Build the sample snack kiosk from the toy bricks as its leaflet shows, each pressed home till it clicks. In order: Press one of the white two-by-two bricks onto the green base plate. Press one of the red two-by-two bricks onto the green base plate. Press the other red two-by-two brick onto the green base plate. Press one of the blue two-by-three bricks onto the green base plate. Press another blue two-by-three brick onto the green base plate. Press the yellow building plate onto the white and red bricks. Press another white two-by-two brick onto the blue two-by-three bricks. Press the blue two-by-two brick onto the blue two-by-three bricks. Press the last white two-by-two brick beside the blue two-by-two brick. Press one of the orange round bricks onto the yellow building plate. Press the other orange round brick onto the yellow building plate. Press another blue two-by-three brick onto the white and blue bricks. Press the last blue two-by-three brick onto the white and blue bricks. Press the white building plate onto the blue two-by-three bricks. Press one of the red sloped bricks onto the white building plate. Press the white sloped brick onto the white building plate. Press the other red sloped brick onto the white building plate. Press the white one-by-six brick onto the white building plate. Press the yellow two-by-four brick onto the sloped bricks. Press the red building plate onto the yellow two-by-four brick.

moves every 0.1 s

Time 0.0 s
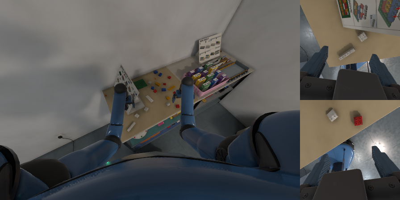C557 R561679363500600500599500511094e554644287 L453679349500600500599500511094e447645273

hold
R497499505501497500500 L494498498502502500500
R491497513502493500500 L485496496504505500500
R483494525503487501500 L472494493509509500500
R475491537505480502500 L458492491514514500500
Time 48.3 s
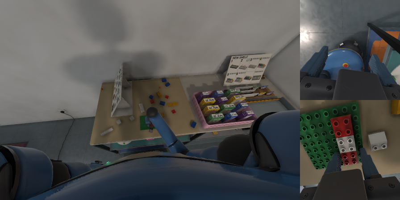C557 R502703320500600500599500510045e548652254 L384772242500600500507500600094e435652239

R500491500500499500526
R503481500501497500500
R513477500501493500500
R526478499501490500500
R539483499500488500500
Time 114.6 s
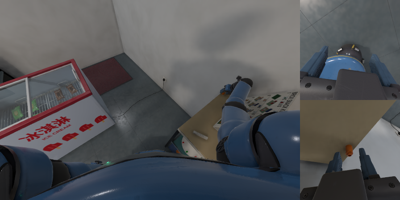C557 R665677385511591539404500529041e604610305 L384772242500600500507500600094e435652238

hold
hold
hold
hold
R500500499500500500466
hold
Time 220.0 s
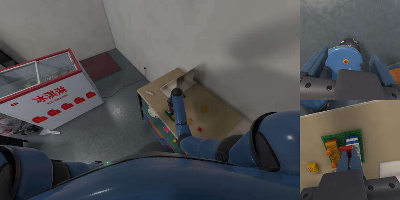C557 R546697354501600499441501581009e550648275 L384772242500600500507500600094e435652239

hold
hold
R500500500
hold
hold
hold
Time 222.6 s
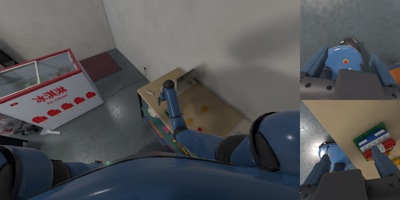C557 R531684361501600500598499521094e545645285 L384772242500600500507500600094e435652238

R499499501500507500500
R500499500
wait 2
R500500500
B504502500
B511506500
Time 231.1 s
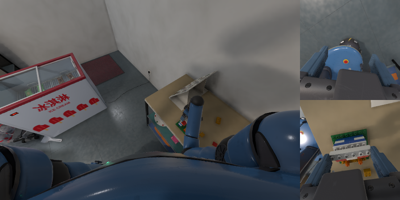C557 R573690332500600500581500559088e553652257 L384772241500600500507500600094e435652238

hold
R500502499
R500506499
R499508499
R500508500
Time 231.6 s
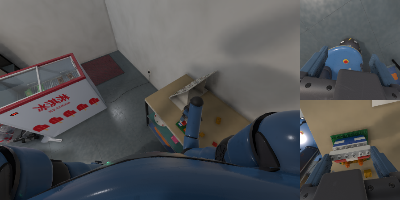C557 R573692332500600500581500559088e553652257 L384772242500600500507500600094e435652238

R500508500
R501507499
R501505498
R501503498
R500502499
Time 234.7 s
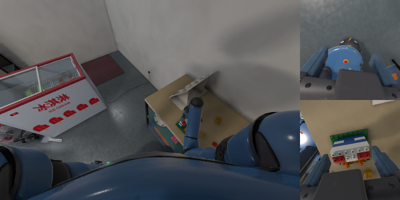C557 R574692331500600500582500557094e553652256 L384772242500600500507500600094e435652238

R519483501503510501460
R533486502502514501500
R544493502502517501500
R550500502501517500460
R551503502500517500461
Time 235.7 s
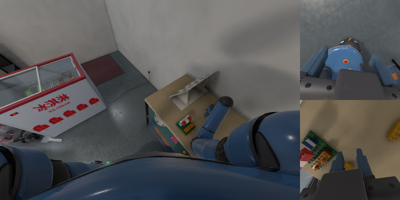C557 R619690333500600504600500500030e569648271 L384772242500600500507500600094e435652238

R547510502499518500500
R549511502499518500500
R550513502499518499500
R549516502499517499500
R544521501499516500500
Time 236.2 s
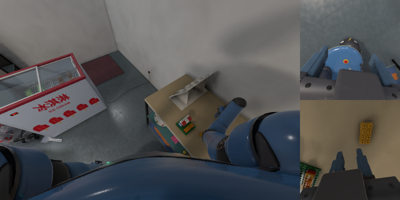C557 R645697334500600502594500467030e585640280 L384772242500600500507500600094e435652238

R537525501499515500500
R523525501499511499500
R510521500499507499500
R502512500500504500500
hold
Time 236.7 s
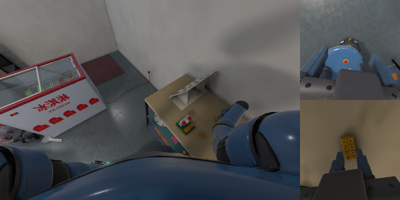C557 R656708334500600500587500450030e595632285 L384772242500600500507500600094e435652238

hold
hold
hold
R499505501
R499510502500499500500
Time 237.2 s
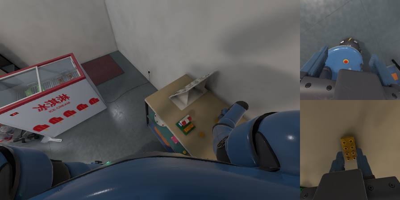C557 R656709334500600500587500450030e595632285 L384772242500600500507500600094e435652239

R499511502
R500509501
R500508500
R500507499
R500504500
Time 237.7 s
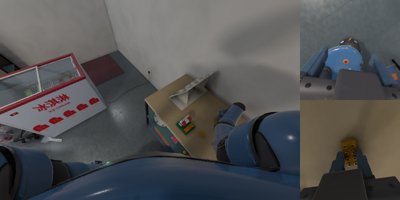C557 R656714334500600500587500451030e597630287 L384772242500600500507500600094e435652238

hold
hold
R500501500500500500484
hold
hold
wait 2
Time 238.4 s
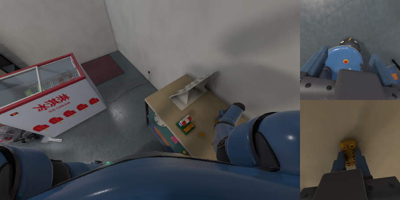C557 R656714334500600500587500451025e597630287 L384772242500600500507500600094e435652239

hold
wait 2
R500491500
R499482501
R494482501502501499500
R488485502504501498500
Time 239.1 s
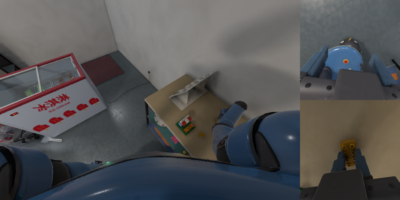C557 R655709335501600501587500450025e594633284 L384772241500600500507500600094e435651238

R476487504507503496500
R467487506510505493500
R459487507513505492500
R455485508515506491500
R453485508515506490500
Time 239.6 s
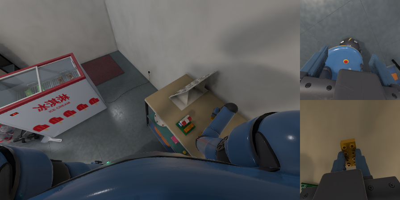C557 R637701338514597521582500443025e571647270 L384772242500600500507500600094e435652238

R453485508514506490500
R454485508514506490500
R457486508514506490500
R465489507512504491500
R474493505508503494500
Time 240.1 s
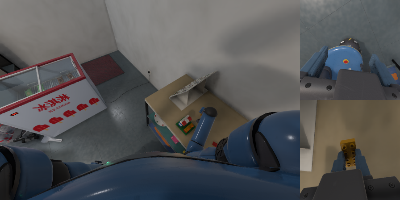C557 R615694342534586539576500435025e552652250 L384772242500600500507500600094e435652239

R486496503504502497500
R495499502
hold
hold
hold
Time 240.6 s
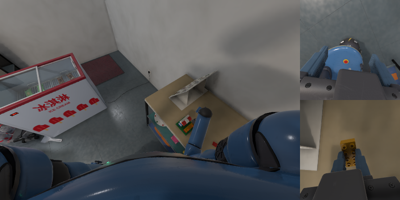C557 R609692343538582543574500433025e550652248 L384772242500600500507500600094e435652238

B494502500
B480504500
B465507500
B454510500
B449511500
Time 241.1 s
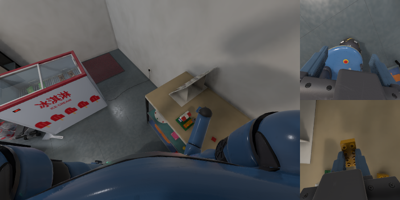C558 R610693342538582542574500433025e549652242 L384772240500600499507501600094e434651232

B450511499
B458509499
B470506500
B487503500
hold
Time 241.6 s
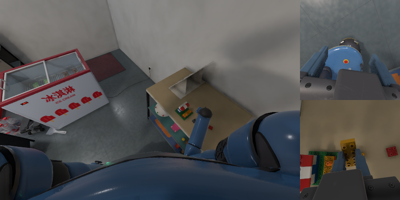C557 R610692344538582543575501433025e550652250 L384772243500600501507499600094e435652241

hold
hold
hold
hold
hold
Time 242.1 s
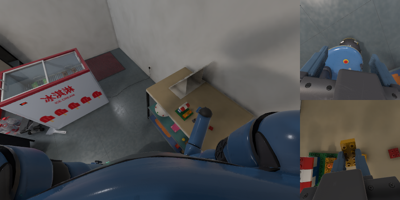C557 R610692343538582543575500433025e550652248 L384772242500600500507500600094e435652239

hold
hold
R494497506497501502500
R487492508495502505500
R481488512492504508500
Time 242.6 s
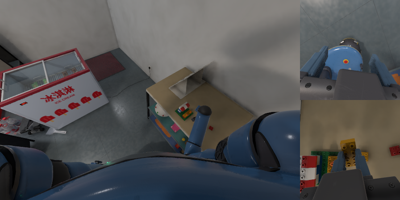C557 R607691344536585539573500432025e551652250 L384772241500600500507500600094e435651238

R475487516490505510500
R471489518488505511500
R470492520488505513500
R469493521488506513500
R469495520488506513500
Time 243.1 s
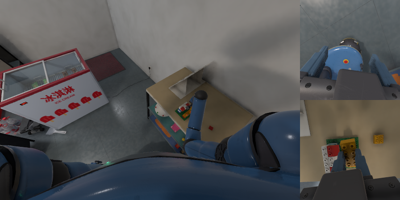C557 R592686354520597517566500425025e557649270 L384772242500600500507500600094e435652238

R470500519489506513500
R472504518490505513500
R477507514493504510500
R484508510496503507500
R492505505498501504500
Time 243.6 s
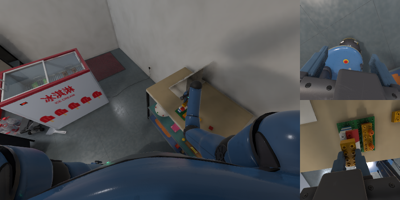C557 R578688363501600500559500419025e560644286 L384772241500600500507500600094e435652238

R498501501
hold
hold
hold
R500503499
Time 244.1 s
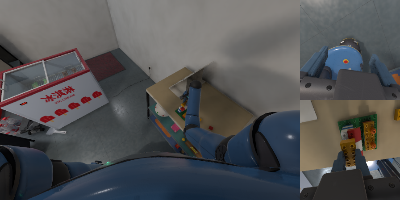C557 R578688364500600500559500420025e560644287 L384772242500600500507500600094e435652239

R499505498
R499504498
hold
R500501499500501500500
R500503500
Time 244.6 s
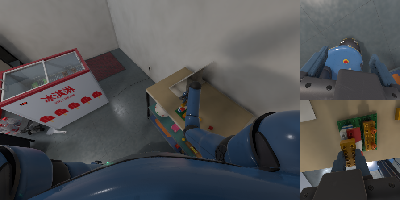C557 R577690363500600500559500419025e559644286 L384772242500600500507500600094e435652238

R501503500
R500502500
R500504500
R500506500
R500509500
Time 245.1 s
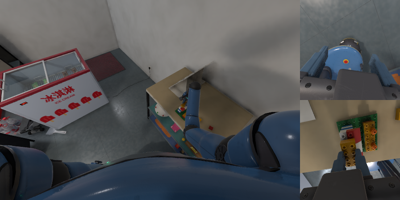C557 R578691363500600500559500419025e560644287 L384772242500600500507500600094e435652239

R500512500499500501500
R500514500498500501500
R500516500
R500514500
R500513500
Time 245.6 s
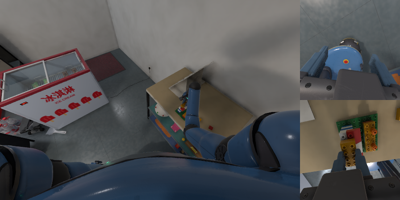C557 R578692364500600500559500419025e560644288 L384772242500600500507500600094e435652240

R500508500500500500500
R500502500
R500501500500500500500
hold
R500501500501500500500
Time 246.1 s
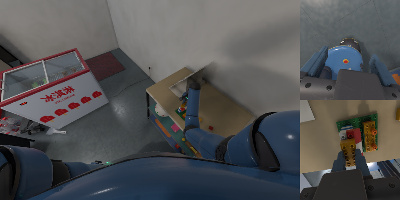C557 R577692363500600500559500419025e559644286 L384772242500600500507500600094e435652238

hold
R500501500500500500515
R500501500500500500514
hold
hold
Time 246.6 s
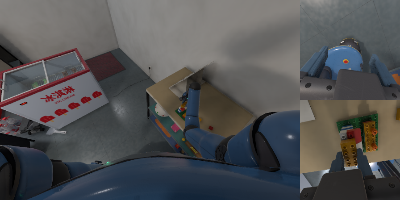C557 R578692363500600500559500419039e560644286 L384772242500600500507500600094e435652238

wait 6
R500499499
hold
hold
hold
R500491499500500500495
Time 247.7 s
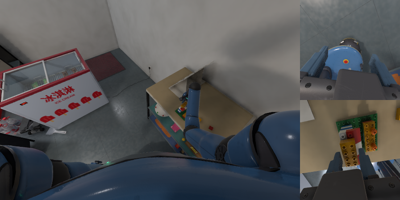C557 R578692363500600500559500419039e559644286 L384772242500600500507500600094e435652238

R502481497500499500500
R511479491500498500500
R521482483500497500500
R531492475500496500500
R538501470499495500500
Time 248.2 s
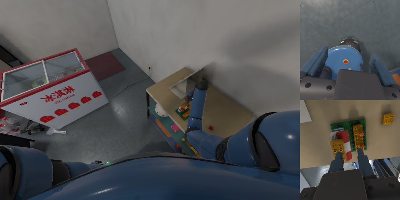C557 R586683356500600501562501422034e562645282 L384772242500600500507500600094e435652238

R540507467499495500500
R541510467500495500500
R541512467500495500500
R540513468500495499500
R539515468500495499500
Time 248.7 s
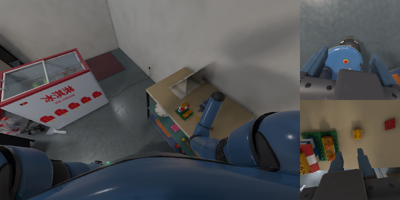C557 R608689338499600501570501428034e566648272 L384772242500600500507500600094e435652238

R539516468499495499500
R539518469499495499500
R538521470500495500500
R534526473500496500500
R529529477500496499500
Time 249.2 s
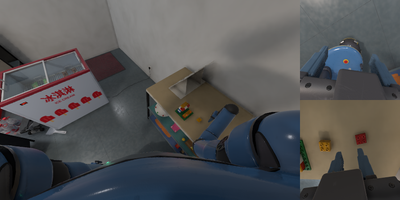C557 R627699322499600500576501435034e570648267 L384772242500600500507500600094e435652238

R518527486500497499500
R508521494500498499500
R502512499
hold
hold
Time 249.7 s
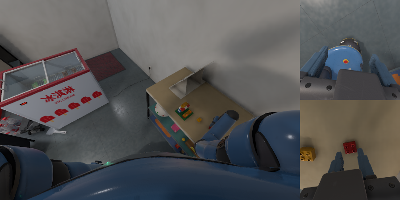C557 R634710317500600500578500438034e572648266 L384772242500600500507500600094e435652238

hold
R501506500500500500496
R502512500500499500500
R501512500
R500510500
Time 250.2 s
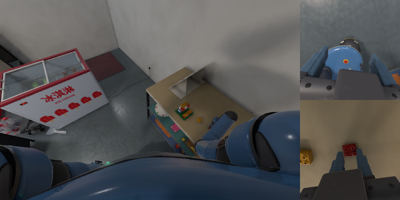C557 R634713317500600500579500439030e572648267 L384772242500600500507500600094e435652238

R500509500
R500506500
R500505500
R500505500
hold
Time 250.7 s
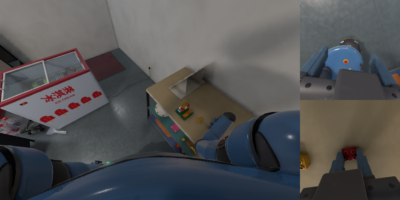C557 R634717317500600500579500438030e572648267 L384772242500600500507500600094e435652239

hold
hold
R500500500500500500484
hold
hold
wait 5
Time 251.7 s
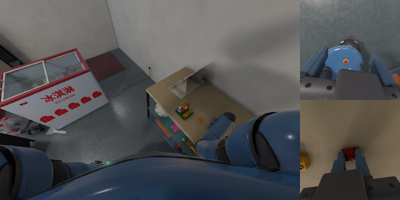C557 R634717317500600500579500438025e572648267 L384772242500600500507500600094e435652238

R500491500
R500481500
R497471502500501500500
R491465506500502500500
R482465514500503500500
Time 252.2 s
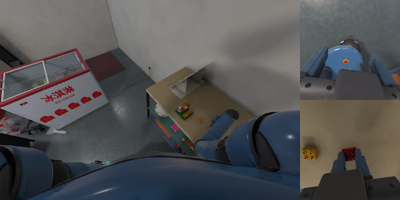C557 R632706318501600501578500437025e571648266 L384772242500600500507500600094e435652239

R473469522500504500500
R467474527500504500500
R464478529500504500500
R463481529500504501500
R463482530501505501500
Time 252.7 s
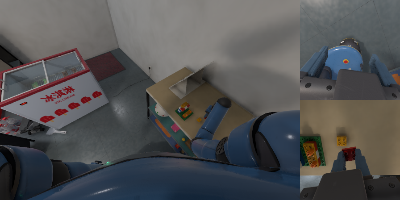C557 R615692332501600500573499432025e566648270 L384772242500600500507500600094e435652238

R463483530501505500500
R463484530500505500500
R462485530500505501500
R462486531501505501500
R462489530500505500500
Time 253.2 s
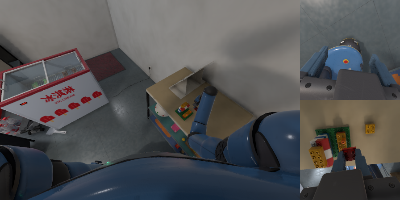C557 R594683349501600501566500425025e563647278 L384772242500600500507500600094e435652238

R462491530500505500500
R466498527500504501500
R472505522500504502500
R482512514
R492515506500502501500
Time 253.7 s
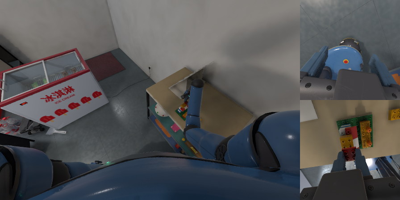C557 R578684362501600500560500420025e560644286 L384772241500600500507500600094e435652238

R498510502
hold
hold
hold
R499503499
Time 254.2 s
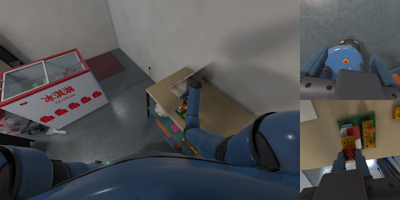C557 R577687363500600500559500419025e559644286 L384772242500600500507500600094e435652239

R499505499
R500501500
R501498500
R500500500
R500504499
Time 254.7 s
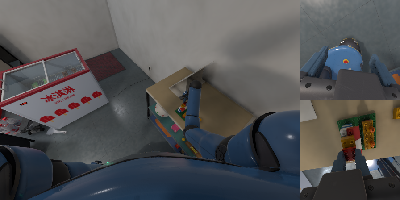C557 R577688363500600500559500419025e559644286 L384772242500600500507500600094e435652238

R500505499
R500504500
R500502500
R500502500
R500504500
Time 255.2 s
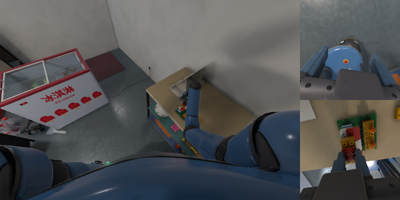C557 R577689363500600500559500419025e559644286 L384772242500600500507500600094e435652239

R500507500499500500500
R500510500
R500512500
R500513500
R500509499
